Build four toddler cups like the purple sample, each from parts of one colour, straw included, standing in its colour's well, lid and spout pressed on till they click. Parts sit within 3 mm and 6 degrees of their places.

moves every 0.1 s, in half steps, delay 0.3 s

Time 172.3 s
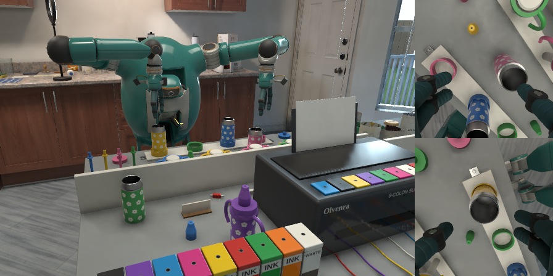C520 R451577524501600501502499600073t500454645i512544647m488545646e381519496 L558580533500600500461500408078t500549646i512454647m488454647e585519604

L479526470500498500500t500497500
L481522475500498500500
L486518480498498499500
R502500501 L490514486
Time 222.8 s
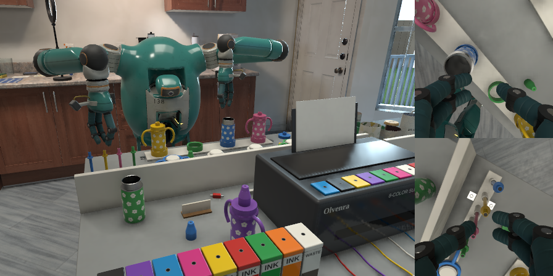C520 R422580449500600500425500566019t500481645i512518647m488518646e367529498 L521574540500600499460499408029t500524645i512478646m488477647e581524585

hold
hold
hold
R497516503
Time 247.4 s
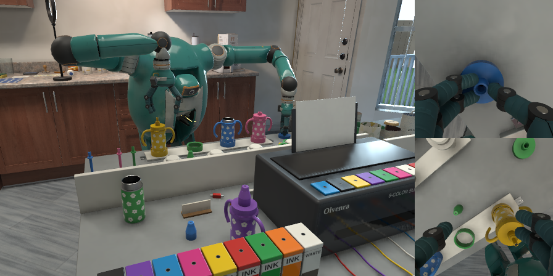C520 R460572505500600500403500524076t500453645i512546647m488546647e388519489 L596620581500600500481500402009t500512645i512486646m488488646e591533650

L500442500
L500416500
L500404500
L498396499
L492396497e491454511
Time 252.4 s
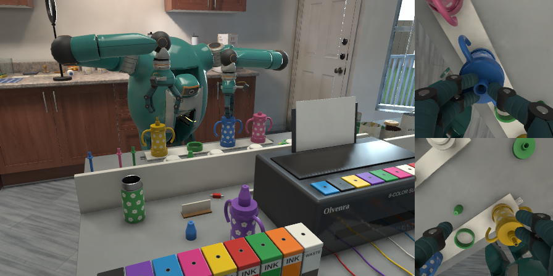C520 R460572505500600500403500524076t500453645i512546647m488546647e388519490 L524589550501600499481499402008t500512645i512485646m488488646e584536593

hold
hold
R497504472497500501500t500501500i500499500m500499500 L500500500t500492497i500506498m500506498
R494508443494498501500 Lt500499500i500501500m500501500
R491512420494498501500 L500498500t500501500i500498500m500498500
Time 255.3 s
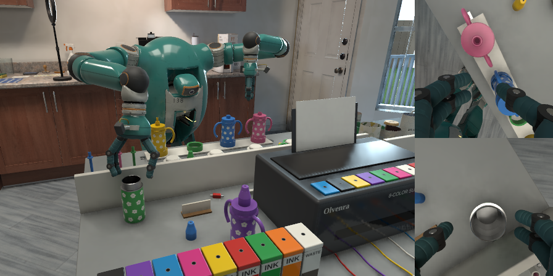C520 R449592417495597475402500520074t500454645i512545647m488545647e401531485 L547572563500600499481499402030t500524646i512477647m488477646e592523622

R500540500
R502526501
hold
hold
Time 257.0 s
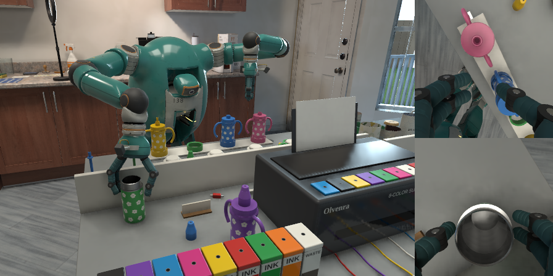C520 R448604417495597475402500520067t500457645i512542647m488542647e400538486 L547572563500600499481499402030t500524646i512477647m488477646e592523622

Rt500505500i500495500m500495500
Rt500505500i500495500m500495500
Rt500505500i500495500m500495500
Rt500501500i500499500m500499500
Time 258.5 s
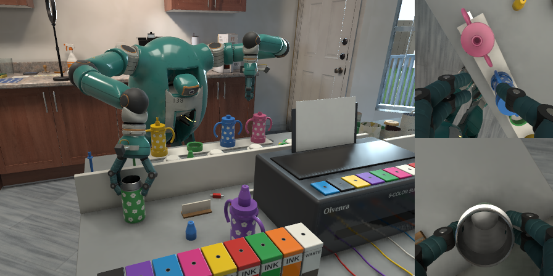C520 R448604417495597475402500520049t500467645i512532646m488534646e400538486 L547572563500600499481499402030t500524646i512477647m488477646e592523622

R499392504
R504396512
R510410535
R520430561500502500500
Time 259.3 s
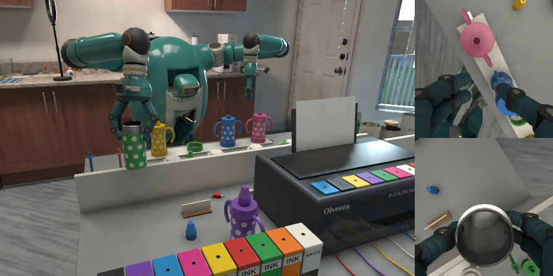C520 R451567427495596474402500520049t500467645i512532646m488534646e396521487 L547572562500600499481499402030t500524646i512477647m488477646e592523622

R532522600500504500500
R532520600500506500500
R532522600
R533522599502504501500
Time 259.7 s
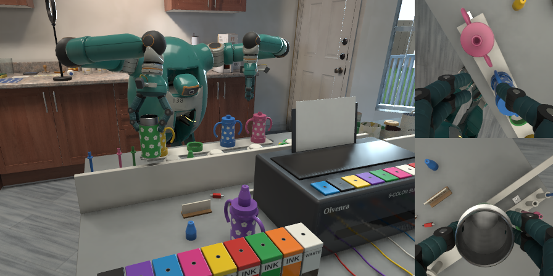C520 R458570448494596473403500523049t500467645i512532646m488534646e392520488 L547572562500600499481499402030t500524646i512477647m488477646e592523622

R533522599502504501500
R533520599500504500500
R533520599501504498500
R531520598501506498500
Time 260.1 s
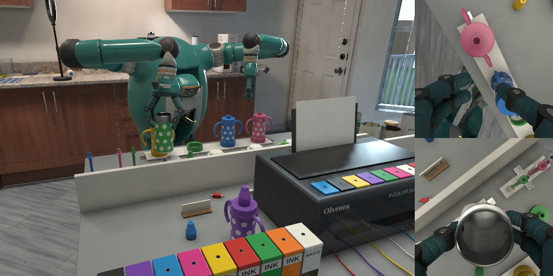C520 R466574470492596473404500527049t500467645i512532646m488534646e395522487 L547572562500600499481499402030t500524646i512477647m488477646e592523622

R530520599e564494494
R532520600502504501500e576482498
R533520599500504500500e585490501
R533520599500504500500e591486507
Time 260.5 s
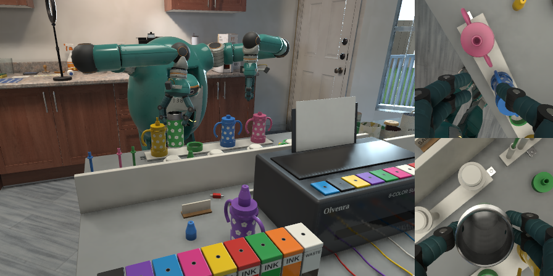C520 R473579492492596473405500530049t500467645i512532646m488534646e405525485 L547572562500600499481499402030t500524646i512477647m488477646e592523622

R533520599500504500500e597490514
R531520598500506500500e601498521
R531522598e602490531
R530524592502504501500e598490536
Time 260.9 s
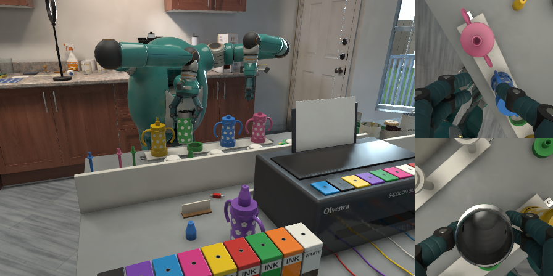C520 R479583511491596473405500532049t500467645i512532646m488534646e423521485 L547572562500600499481499402030t500524646i512477647m488477646e592523622

R521532566
R512540537
R506526513
hold
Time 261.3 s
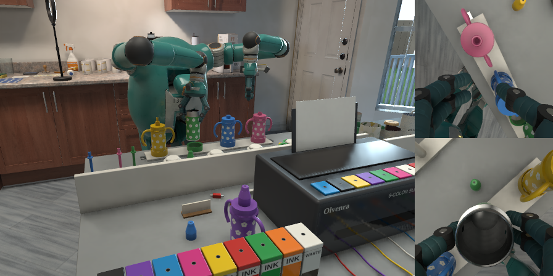C520 R487589534489596473406499535049t500467645i512532646m488534646e445519492 L547572563500600499481499402030t500524646i512477647m488477646e592523622

hold
hold
R501498506
R502498508
hold
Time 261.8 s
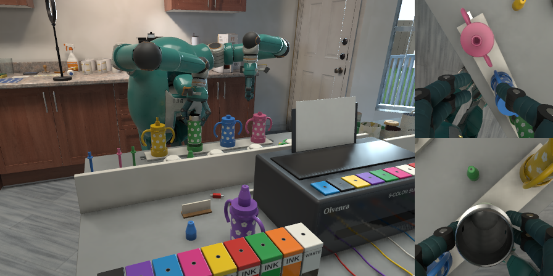C520 R488593537489596473407499536049t500467645i512532646m488534646e451524494 L547572562500600499481499402030t500524646i512477647m488477646e592523622

hold
hold
R498506499504500498500
R499514497507500497500
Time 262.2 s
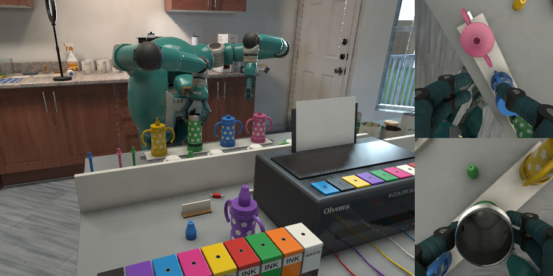C520 R488593538489596473407499536049t500467645i512532646m488534646e452524494 L547572563500600499481499402030t500524646i512477647m488477646e592523622

R499522497
R498526499
R500530500
R500528500501500498500
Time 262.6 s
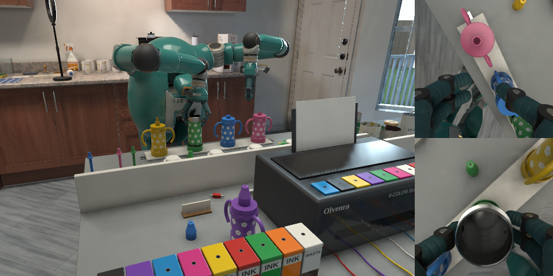C520 R488595538490597476407500536049t500467645i512532646m488534646e450525493 L547572562500600499481499402030t500524646i512477647m488477646e592523622

R500518500
hold
hold
hold
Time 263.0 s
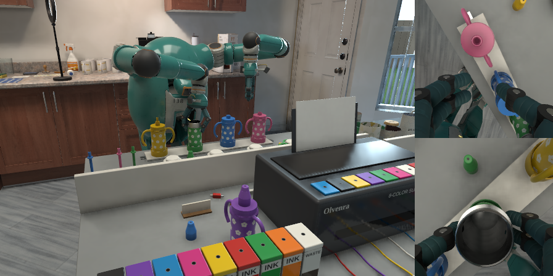C520 R488602538491597477407500536049t500467645i512532646m488534646e450529493 L547572563500600499481499402030t500524646i512477647m488477646e592523622

Rt500514497i500489498m500488498 L515508477500502500500t500509500i500492500m500492501
R500498500t500499500i500499500m500499500 L529516452500504500500t500517500i500484500m500483501
R500498500t500499500i500501500m500501500 L541526431500506500500t500522500i500479500m500478501
R500492500t500498500i500503500m500503500 L548530417500508500500m500483500
R500472500t500498500i500504500m500504500 L550530413500508500500
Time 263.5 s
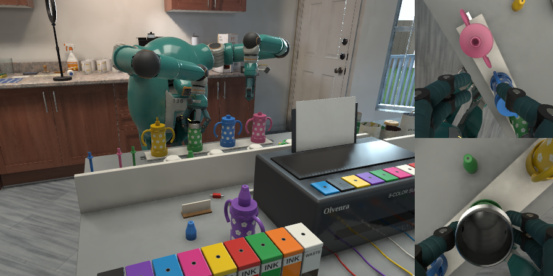C520 R488602538491597477407500536049t500467645i512532646m488534646e450530493 L547572562500600499481499402030t500524646i512476647m488477646e592524621

R498446499t500493500i500509500m500508500 L551530412500508500500
R493424496t500490500i500510500m500509500 L551530412498508499500
R484414485502500501500t500492500 L551532412498508499500e479512441
R462432463504498501500 L551530412498506499500
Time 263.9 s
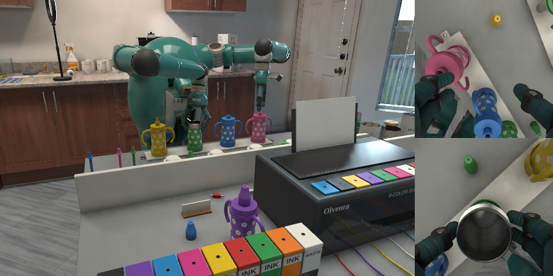C520 R488599538491597477407500536055t500463645i512535647m488536647e450528493 L558579544499600500475500403073t500546646i512456647m488455647e591530611

R442458442506496499500 L551530412498506499500
R431476430508496498500 L550532411499508497500
R428480428508496498500e359488481 L549530412498508499500
R427482430508496498500e356486496 L540524428498506499500
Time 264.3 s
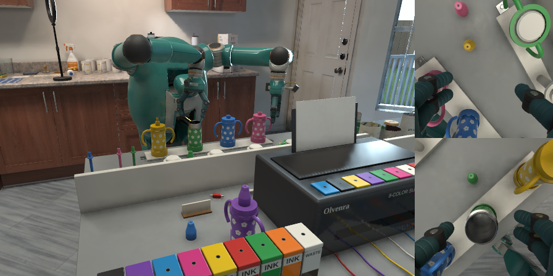C520 R484583534492597478406500535073t500454645i512544647m488545647e441517490 L569585525499600500470500405075t500547646i512455647m488454647e586533598

R428484431508494498500e357488509 L531516449498504499500
R428484431508494498500 L517508471498504499500
R428482428506496499500
R429482429506496499500 L501498498
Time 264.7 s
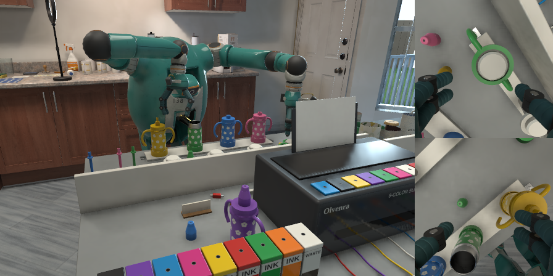C520 R468578519494599484405500532073t500454645i512545647m488545647e411515486 L579592507499600501465500406075t500547646i512455647m488454647e577536582

R432484433508496498500
R443488445506496499500
R458490458503496499500
R479494477
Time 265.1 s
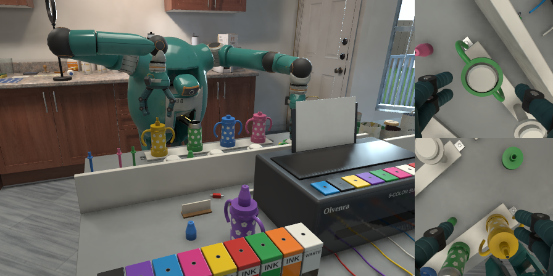C520 R453574504496599489404500528073t500454645i512545647m488545647e382513493 L582593504499600500464500407075t500547646i512455647m488454647e574536578

hold
R500500500500500500500
hold
hold
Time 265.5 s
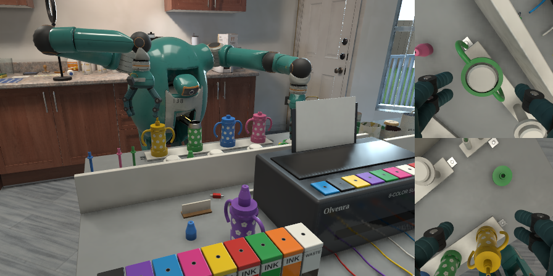C520 R443572494498600493403500526074t500454645i512545647m488545647e370511500 L582593504500600500464500407075t500547646i512455647m488454647e574536578

hold
R502502501
L499500497
hold
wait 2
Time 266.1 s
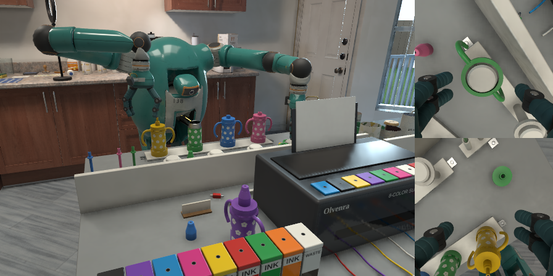C520 R443572494498600493403500526074t500454645i512545647m488545647e370511500 L582593504500600500464500407075t500547646i512455647m488454647e574536578

L498520503
L496540507
L498548506
L501538503
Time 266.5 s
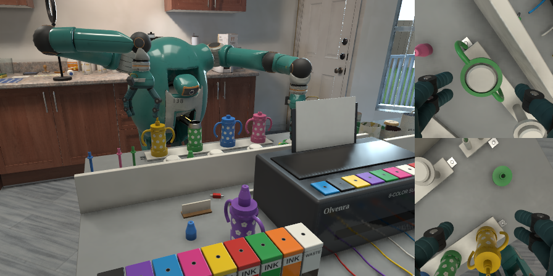C520 R443572495498600493403500526074t500454645i512545647m488545647e370511500 L582593503500600500464500407075t500547646i512455647m488454647e574536578

L500524500
hold
hold
hold
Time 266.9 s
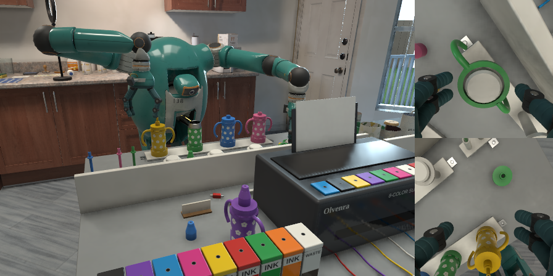C520 R443572495498600493403500526074t500454645i512545647m488545647e370511500 L581602504500600500464500407075t500547646i512455647m488454647e574540579

Lt500495500i500505500m500504500
hold
Lm500504500
Lt500496500i500505500m500504500
Lt500495500i500505500m500505500
Li500505500
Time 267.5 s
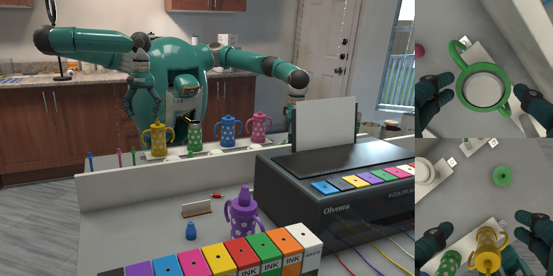C520 R443572494498600493403500526074t500454645i512545647m488545647e370511500 L581603504500600500464500407069t500544646i512458647m488456647e574541579

Lt500501500i500500499m500505500
Lt500496499i500503499m500503499
Lt500488498i500509499m500508499
Lt500479496i500514498m500513498
Lt500478496i500516498m500515498
Lt500478495i500517497m500517497
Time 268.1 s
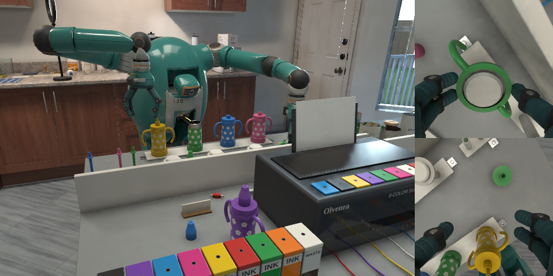C520 R443572495498600493403500526074t500454645i512545647m488545647e370511500 L581603504500600500464500407063t500541646i512462646m488462647e574541579

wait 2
L499472502
L496440502
L485416504
L469412511
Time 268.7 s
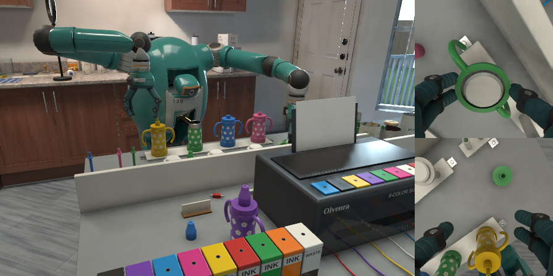C520 R443572495498600493403500526074t500454645i512545647m488545647e370511500 L581603504500600500464500407059t500538645i512462646m488462647e574541579

L445422521
L424440529
L410462531
L403476534
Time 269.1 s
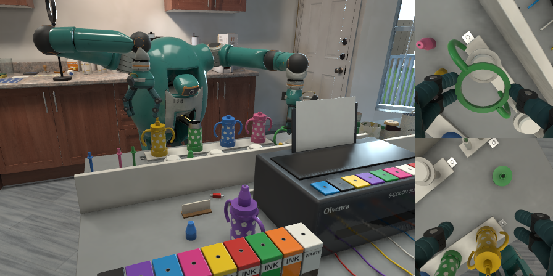C520 R443572495498600493403500526074t500454645i512545647m488545647e370511500 L578587505500600499464499407059t500538645i512462646m488462647e576533580

L402484536
L402486536
L400486535
L400486535
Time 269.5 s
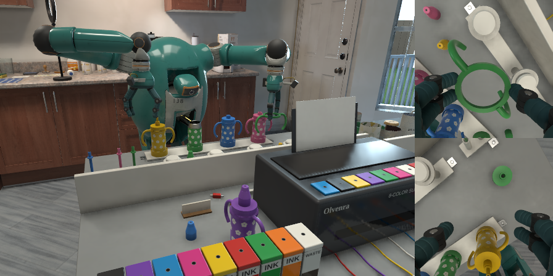C520 R443572495498600493403500526074t500454645i512545647m488545647e370511500 L559577512500600499464499407059t500538645i512462646m488462647e579530584

L400486535
L400486535501498503500
L400486535e476470475
L400486535e471464471
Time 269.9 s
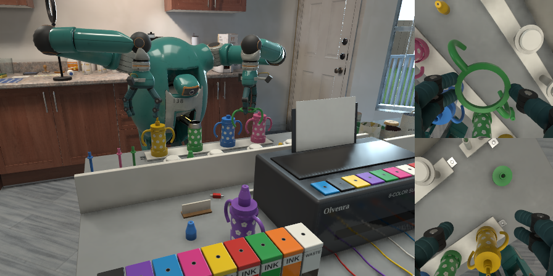C520 R443572495498600493403500526074t500454645i512545647m488545647e370511500 L537574520500600499464499407059t500538645i512462646m488462647e577529582

L402484536
L400490535
L403502534
L409520533
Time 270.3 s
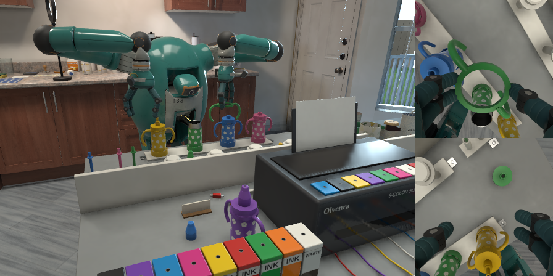C520 R443572494498600492403500526074t500454645i512545647m488545647e370511500 L518571527500600499465499406059t500538645i512462646m488462647e572523576

L427552526
L451576516
L476578508
L493560503
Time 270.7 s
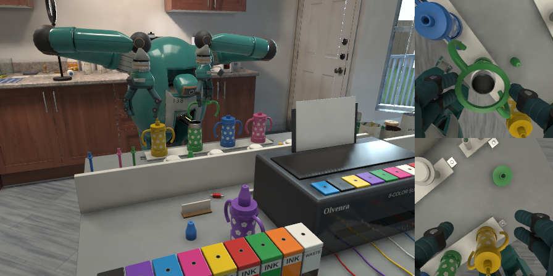C520 R443572494498600493403500526074t500454645i512545647m488545647e370511500 L494572536499600500465499406059t500538645i512462646m488462647e562522567

L500534500
hold
L500500500
hold
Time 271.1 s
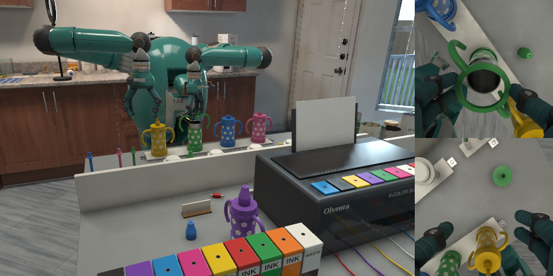C520 R443572494498600493403500526074t500454645i512545647m488545647e370511500 L488587538499600500465500406059t500538645i512462646m488462647e558531564

L500502500
L501510498
L501520498
L501524498
L500526500
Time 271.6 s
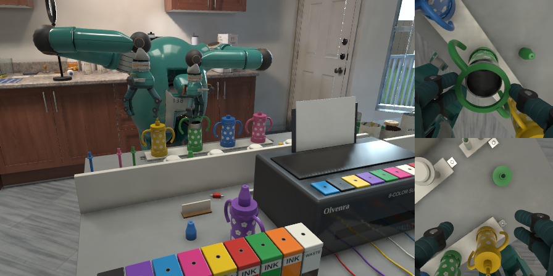C520 R443572494498600493403500526074t500454645i512545647m488545647e370511500 L488588538499600500465499406059t500538645i512462646m488462647e558532564

L500526500
L500524500
L500514500
hold
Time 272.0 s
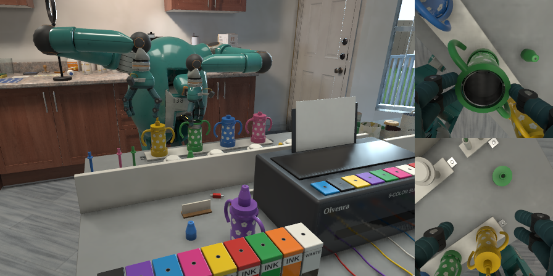C520 R443572494498600493403500526074t500454645i512545647m488545647e370511500 L488593538499600500465499407059t500538645i512462646m488462647e559535564

hold
R492516494t500505500i500496500m500496500 Lt500484497i500513498m500513498
R484534487503498499500t500512500i500488500m500488500 L500498500t500495500i500504500m500504500
R476552482504496501500t500512500i500488500m500488500 Lt500501500i500499500m500499500
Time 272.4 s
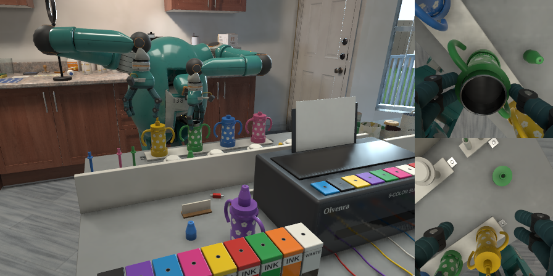C520 R443572495498600493403500526074t500454645i512545647m488545647e370511500 L488596538499600500465499407059t500538645i512462646m488462647e558537564

R471562478504496498500t500512500i500488500m500488500 L500492500t500502500i500498500m500498500
R468568476504496498500t500512500i500488500m500488500 L500472500t500503500i500497500m500497500
R466568475503498499500t500502500i500498500m500498500 L505450503t500503500i500496500m500496500
R468568476503498499500t500511497i500491498m500491498 L531448515t500507500i500494500m500494500
